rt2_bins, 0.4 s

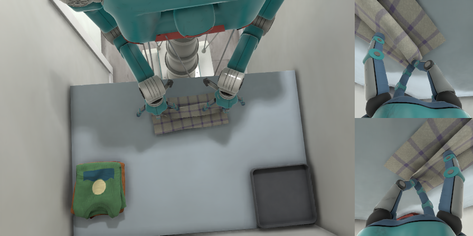R 303 -147 833, 20 -1 -98, 98 0 20, 0, tips 0 0 122, 76 0 122, 0 7 124, -76 0 122. L 323 107 840, 23 1 -97, -97 1 -23, 0, tips 0 3 122, 75 0 122, 0 -5 122, -76 0 122. Base. Camera 482 -100 1932, -13 2 -99, 16 99 0

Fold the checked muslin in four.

0 132 127 141 128 116 128 255 128 128 128 128 128 128 128 128 128 128 128 128 138 128 149 128 109 128 255 128 128 128 128 128 128 128 128 128 128 128 128 128 128 128
